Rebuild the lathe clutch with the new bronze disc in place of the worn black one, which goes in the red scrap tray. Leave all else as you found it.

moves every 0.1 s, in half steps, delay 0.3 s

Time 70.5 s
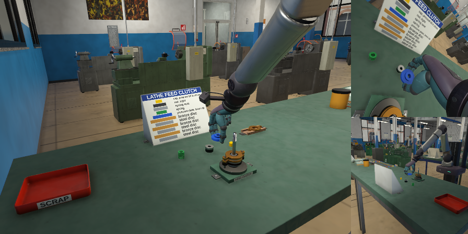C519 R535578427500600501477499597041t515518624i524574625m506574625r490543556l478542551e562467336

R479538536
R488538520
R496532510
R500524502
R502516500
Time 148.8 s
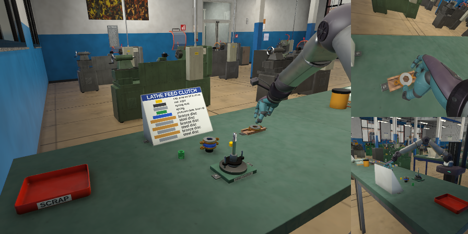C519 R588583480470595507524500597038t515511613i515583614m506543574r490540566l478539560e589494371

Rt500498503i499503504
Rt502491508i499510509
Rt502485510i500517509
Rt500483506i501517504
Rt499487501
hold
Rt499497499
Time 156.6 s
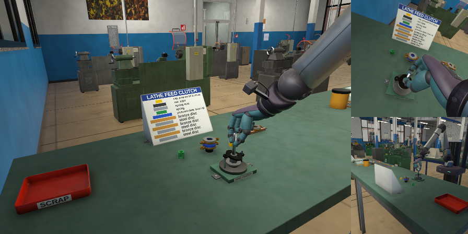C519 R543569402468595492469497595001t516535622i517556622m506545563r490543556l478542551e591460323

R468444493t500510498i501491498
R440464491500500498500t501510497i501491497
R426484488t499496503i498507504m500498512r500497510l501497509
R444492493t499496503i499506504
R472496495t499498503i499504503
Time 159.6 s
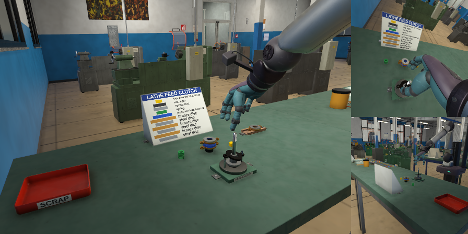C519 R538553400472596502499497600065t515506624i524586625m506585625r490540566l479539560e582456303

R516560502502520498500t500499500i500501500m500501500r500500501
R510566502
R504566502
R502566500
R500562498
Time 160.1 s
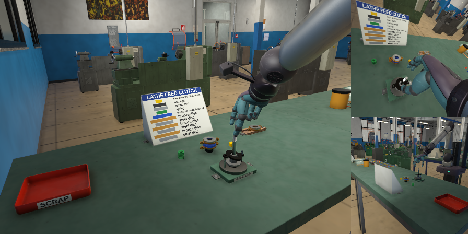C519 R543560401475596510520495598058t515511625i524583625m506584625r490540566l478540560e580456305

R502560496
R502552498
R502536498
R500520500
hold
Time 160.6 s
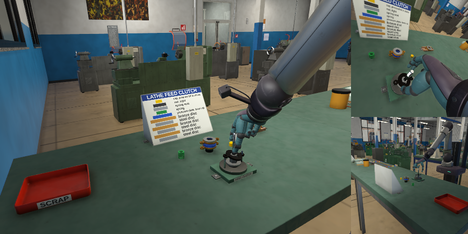C519 R544574401476596510521495598060t515509624i524584625m506584625r490540566l478540560e572458314

hold
hold
hold
hold
hold
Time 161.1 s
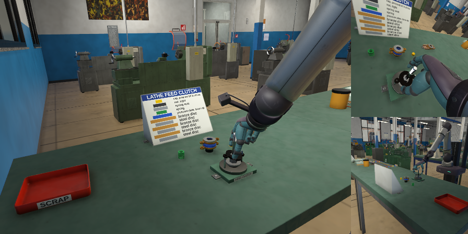C519 R543577401475596510521495598060t515509624i524584625m506584625r490540566l478540560e571459319

hold
R502500500
R504500500
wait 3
R502506498
R502514498
R502520498
R500520498502500500500e509506526
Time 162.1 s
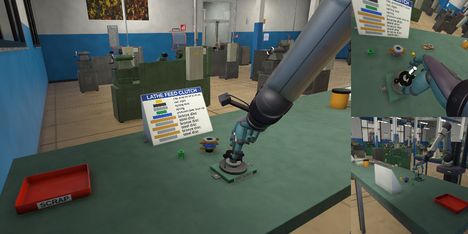C519 R544577401475596510521495598060t515509624i524584625m506584625r490540566l478540560e571459319

R500514498e512506522
Re512504514
R502502500
hold
hold
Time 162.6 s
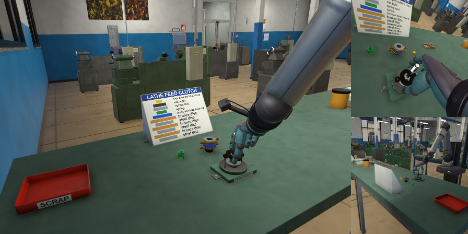C519 R544581401475596510521495598060t515509624i524584625m506584625r490540566l478540560e573460324

Rt500505500i500495500m500495500
hold
Rt500505500i500495500m500495500e504500502
Rt500504500i500495500m500495500
R502500498t500499500i500495500m500495500
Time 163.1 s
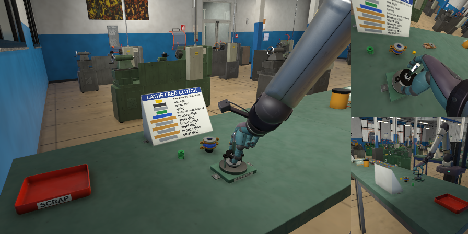C519 R544581401475596511521494598058t515510625i524583625m506583625r490540566l478540560e574460325

Ri500495500m500495500
Rt500503500i500499500m500499500
Rt501512499i500496499m500496499r500500498l501500498
Rt501519497i499492498m500492497r500500497
Rt501520496i499490498m500490497r500500497l501500497
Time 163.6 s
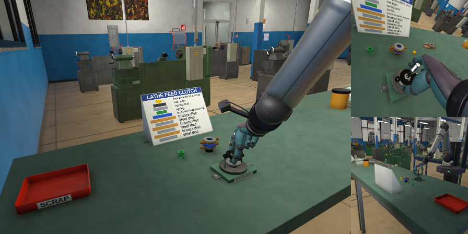C519 R544581402475596511521494598048t515512625i524575626m506576625r490540566l478540560e574460325

Rt501521496i499488498m500489497r500500497
Rr500500497l500500498
Rr500500497l500500498
Rr500500497l500500498
hold
Rr500501497l500501498
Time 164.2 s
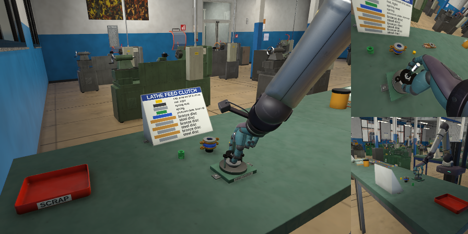C519 R544582401475596511521494598044t515516624i524575625m507575625r490540562l479540556e574460325

hold
hold
R502498500496500492500r500501499l500501498
R500496500494500484500
R498494502492500480500
R498492502492498478500r499501499
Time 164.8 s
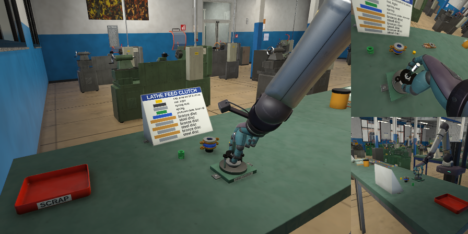C519 R544581401475596511521494598044t515516624i524575625m507575625r490541557l479541553e574460325

R498492502491498476500
R498492500491498474500
R498492500490500478500
R498492498492500484500
R500488498494500490500
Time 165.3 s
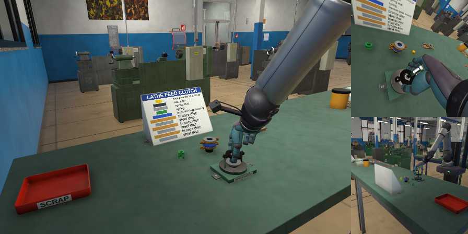C519 R543581402488599506520496598044t515515624i524574625m507575625r490542556l478542551e568460322

R502484498
R502482498
R502482498
R502486498
R502490498
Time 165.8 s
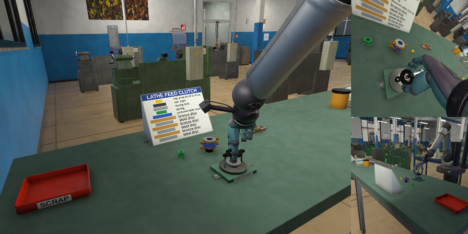C519 R543579402500600501519499598044t515515624i524574625m507575625r490542556l478542551e568460322

hold
R502496498
hold
hold
R502486498
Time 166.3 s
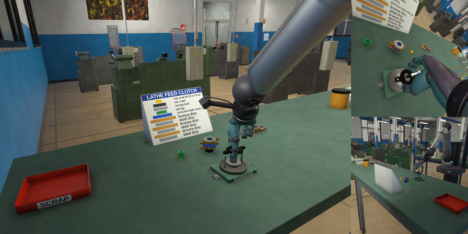C519 R543577401500600501519499598044t515515624i524574625m507575625r490542556l478542551e569460321

R502472498
R502452498
R502436498
R502424500
R500420500
R498422498500498500500
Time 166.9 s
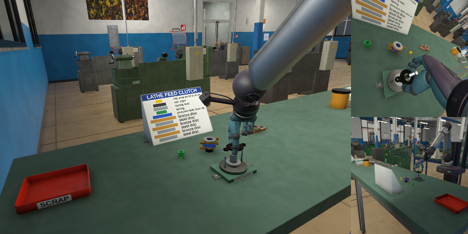C519 R543573401500600501519499598044t515515624i524574625m507575625r490542556l478542551e571459319

R494430498
R482446496500494500500
R466462493502490498500
R442478491502484498500
R422488488502480496500
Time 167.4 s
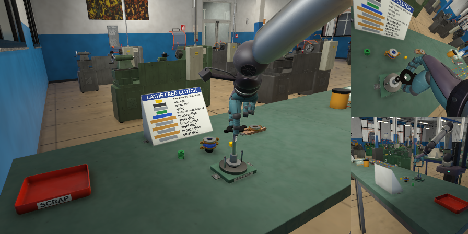C519 R543558401500600501519499598044t515515624i524574625m507575625r490542556l478542551e577456310

R406496486502476496500
R396500484502472496500
R392500484502470496500
R392498484502470496500
R392498484502472496500
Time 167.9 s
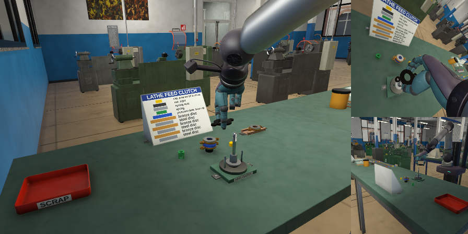C519 R531553400502600503508497600044t515515624i524574625m507575625r490542556l478542551e576457310

R392498484502472496500
R392498484504472496500
R392498484504470496500
R392498482502470496500e463518537
R392498484502470496500e461520539
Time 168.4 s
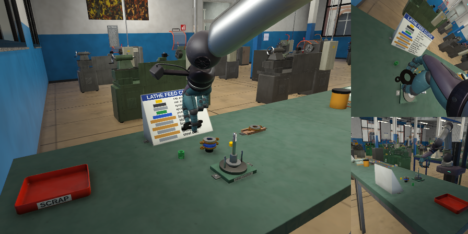C519 R508553397505600505487496599044t515515624i524574625m507575625r490542556l478542551e570458316

R392498484502472496500e459522539
R392498484502472498500
R394498484502472498500
R394498484502470498500
R394498484504470496500
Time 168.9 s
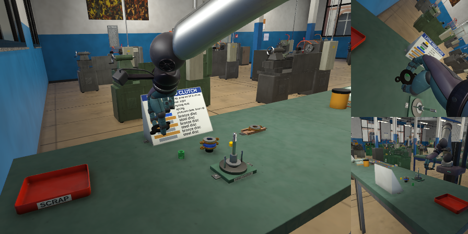C519 R485553393507599508467495594044t515515624i524574625m507575625r490542556l478542551e561462323

R392498484504470496500
R392496484504472496500
R394496484502472496500
R394496484502472496500
R394498484502472496500
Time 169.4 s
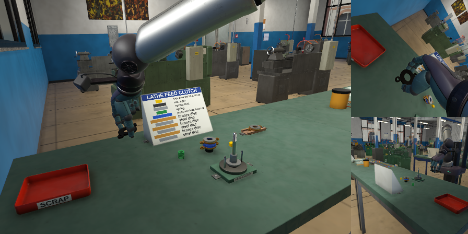C519 R463553390508599511448495585044t515515624i524574625m507575625r490542556l478542551e551468330

R394498484502470498500
R392500484502470498500e437564531
R396506484504470496500e433570529
R398514484504470496500
R408530486504468496500
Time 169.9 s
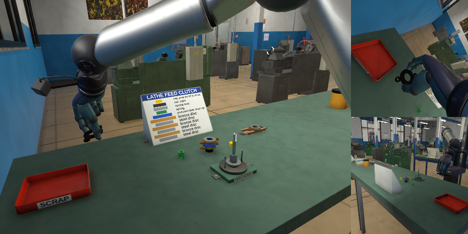C519 R440553387509599514431496573044t515515624i524574625m507575625r490542556l478542551e538478336

R418546486502468496500
R438568491502470496500
R454582491502472498500
R472590495502476498500
R488586498502480498500
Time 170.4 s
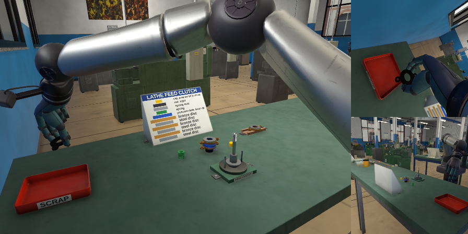C519 R419558384509598518417497555044t515515624i524574625m507575625r490542556l478542551e525493340

R496570498502484498500
R502550500502488500500
R504528498
R504512500
Rt502522496i498490498m499491498r500501500
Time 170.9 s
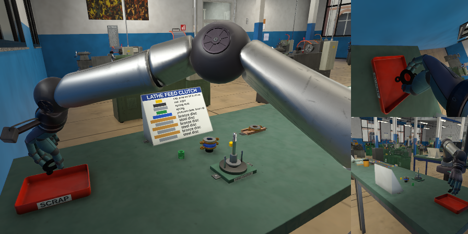C519 R412575383508597521409499541044t515515624i524574625m507575625r490542556l478542551e519503343

hold
hold
hold
hold
hold
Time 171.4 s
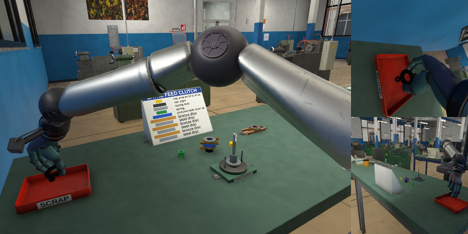C519 R412579383507597522407498538044t515515624i524574625m506575625r490543556l478542551e519504344

R504496498
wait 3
R504508500
R504522500
R504540500
R502550498
R502548498
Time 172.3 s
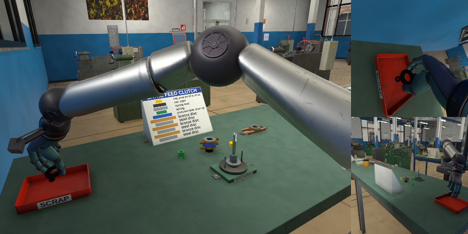C519 R413579383507597522407498538044t516515624i524574625m506575625r490543556l478542551e519504344

R502538498
R504528500
R504516500t500521496m501491498
R504508500
R502504498t500516497i499492499m500493498
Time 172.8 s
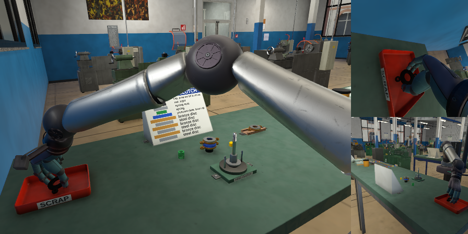C519 R413589383507597522407499538044t516515624i524574625m506575625r490543556l478542551e517508344

R502502498t501506500i500497500m499497500
Rt501499500i500501500m499501500
Rt501497500i500503500m500503500
Rt500496500i500505500m500505500
Ri500506500m500506500r500498503l500498504
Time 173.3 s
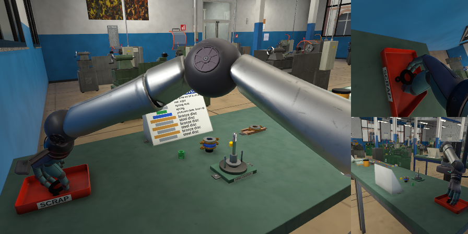C519 R413591383507597522407498538046t515514624i524575625m506575626r490543556l478542551e517509344

Rt500499500r500497504l500499503
Rt500501500r500498506l501498506
Rl501499504
Rr500499503l500500503
Rr500500502l500500502
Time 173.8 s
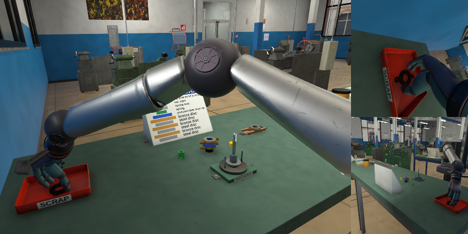C519 R412591383507597522407498538056t515510624i524582625m506582626r490540560l478540554e517509344

Rr500500502
Rr500500502
Rr500500502l501500501
hold
R504492500t500499500i500501500
R504480500e504500506
R504464500
R504446500
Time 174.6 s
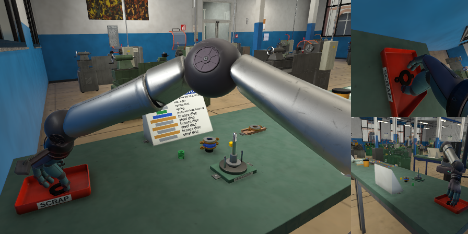C519 R413591383507597522407498538056t515511624i524582625m506582626r490540566l479539560e517509344

R502438500
R502442498
R502460498
hold
R504490498
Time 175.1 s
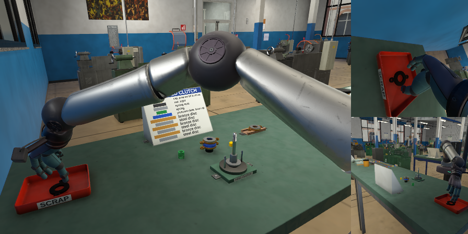C519 R413583383507597522408498538057t515511624i524583625m506582626r490540566l479539560e518506345

hold
hold
hold
R502498500
Rt500498501i499504501m500496498
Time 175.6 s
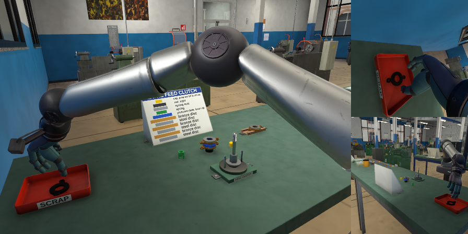C519 R413579383507597522407498538057t515511624i524583625m506582626r490540566l479539560e519505344

Rt500491501i497511501m499478488
Rt500483500i494518500m499466471
Rt500482498i493517498m501470457
Rt500487497i495511497m501485464
Rm501496485
Rm500499494
Rt500499500m500500497
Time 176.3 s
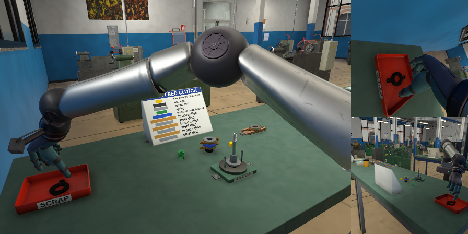C519 R413579383507597522407498538066t515494625i518602625m505547594r490540566l479539560e519505345

hold
hold
hold
R506480500500502500500t500506502i499494501
R510462502498504502500t500512502i499488501
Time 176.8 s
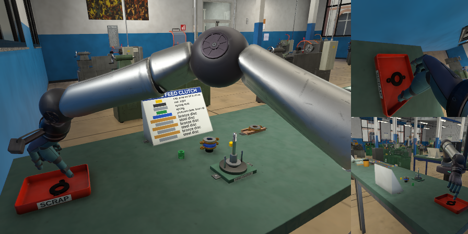C519 R413579383507597522407498538071t515487623i516603625m506544575r490540566l479539560e519505345

R526442513496506504500t500512501
R547436523496510506500t500511500i500494499
R577448540494512506500t500509499i500493499
R601466552494514508500t500503500i500502500e579438530
R619484563492514508500t500505500i500495500m500500499r500500499l500500499
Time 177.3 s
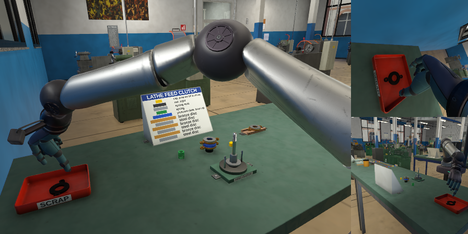C519 R414574384507598520408498540052t515500625i515590626m506544575r490540566l479539560e521502344

R627492567492514508500t500504500i500497500m500500499r500501500l500499500
R628496569492516508500i500498500m501500500l500500501
R628498569492516508500t500501500i500500499m500500501l500500501
R628498569492516508500t500508500i501492500m500500499r500500498l500501499
R630498569494514508500t500501500i500498500m499500500r500499500l500500499
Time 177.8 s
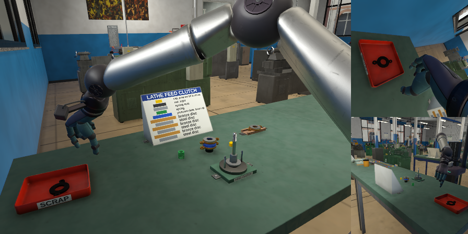C519 R435568396503599515413495549040t515509625i515584626m506544574r490540566l479539559e537489350

R631498567494514508500t500506500i500494500m500500499r500500499
R631498567492514508500t500497500i500503500m500500501r500500501e591484524
R629498567492516508500e593490526
R630500569492516506500
R628498569494514508500
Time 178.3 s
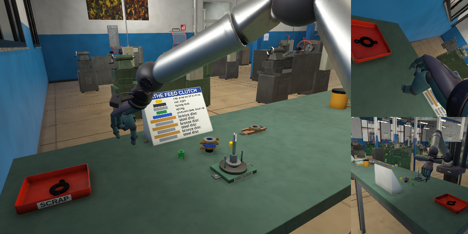C519 R461568410498599510419493558032t515514625i515579626m506544574r490540565l478539559e555481353

R630498569494514508500
R629498567492514508500
R628498569492516508500
R629498567492516508500
R629500567492516508500
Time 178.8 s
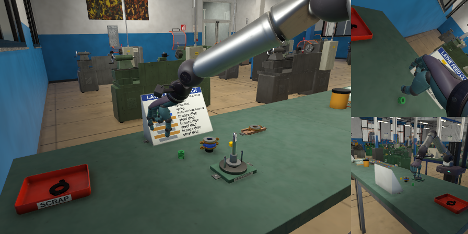C519 R487568424494600505426492567038t515511625i515583626m506544574r490540566l478539559e575479358

R629498567494514508500e598536516
R629500567494514508500
R628498569494514508500
R629498567492514508500
R629498567492516508500
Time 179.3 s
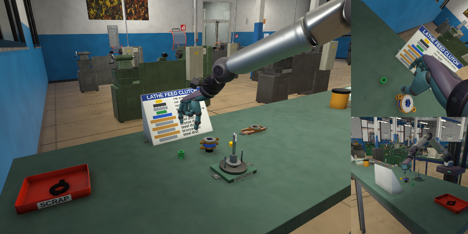C519 R513568439489599501434492575038t515511625i515583626m506544574r490540566l478539559e594483361

R629498567492516508500
R629498567494516508500
R629500567494514508500e560554509
R627500567494514508500e554558511
R627500567494514508500e544560515
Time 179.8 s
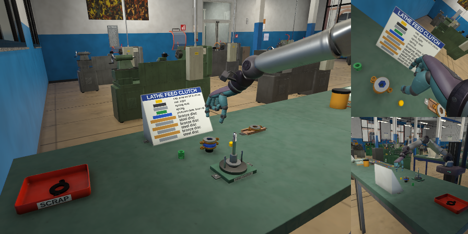C519 R539568453483598497443493582038t515511625i515583626m506544574r490540566l478539559e611492363

R627498567494516508500e534558517
R627500565492516508500
R625510563492516508500
R619524561492516508500
R601548550494516508500
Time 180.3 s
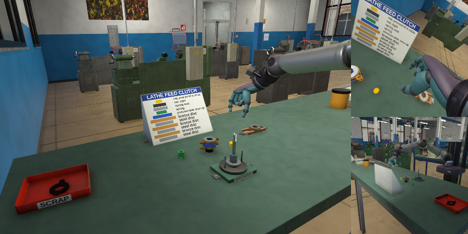C519 R565568468477597494453494588038t515511625i515583626m506544574r490540566l478539559e622504366

R579568540494514508500
R551580525496512506500
R528576513496510504500
R512554504
R504530500
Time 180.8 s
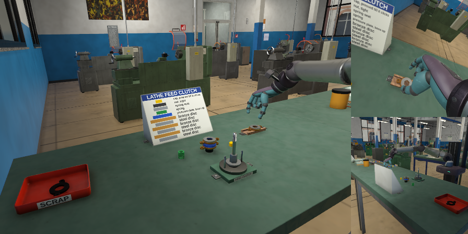C519 R586576479470595491463497593038t515511625i515583626m506544574r490540566l478539559e624518371

hold
R500502498
hold
hold
hold
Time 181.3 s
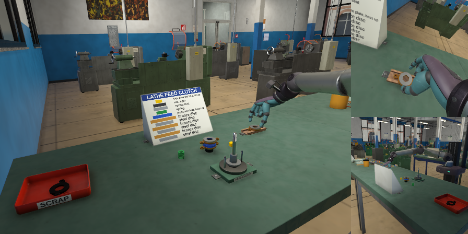C519 R589585481469595491466498594038t515511625i515583626m506544574r490540566l478539559e624524373

hold
hold
R496498496
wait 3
R498510496
R496522496
R496528496
R496526496
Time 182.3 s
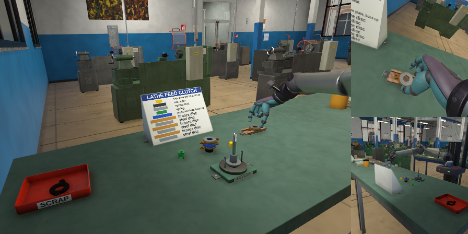C519 R588586481469595491466498594038t515511625i515583626m506544574r490540566l478539559e624524373

R498516496
R498508496
hold
hold
Rt500505500i500496500
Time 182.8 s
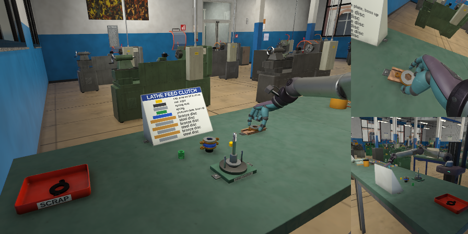C519 R588590480469595491466498594038t515511625i515583626m506544574r490540566l478539559e624526373

R500498498
Rt500505500i500496500
Rt500504500i500495500
Rt500499500i500495500
Rt500503499i500496499
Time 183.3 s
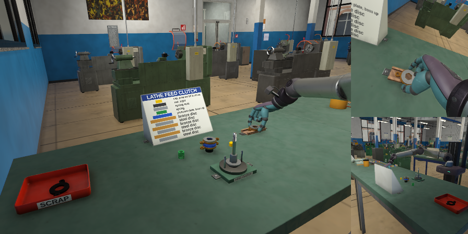C519 R588591480469595491466498594032t515515625i515580626m506544574r490540566l478539559e624526373

Rt500511498i501489498m500500497r500500498l501500498
Rt501520497i502483497r500500497
Rt501520497i502482497m500500497r500500497l501501497
Rt502521496i502481496m500500497r500500497
Rt501520496i501480496m500500497r500500497l501501498
Rm500500497r500500497l500500498
Ri502480496m500500497r500500497l500500498
